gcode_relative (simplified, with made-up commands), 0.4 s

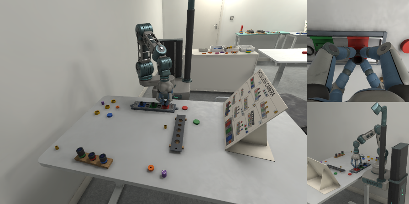R 329 36 52, 0 0 -100, 70 71 0, 19, tips 0 -19 156, 19 0 156, 0 19 156, -19 0 156. Base. Camera 1165 189 568, -82 -23 -52, -23 97 -7

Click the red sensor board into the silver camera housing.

G91 G1 X0.1 Y0.2 Z-9.6 A0.0 B0.0 C0.0 S3.6
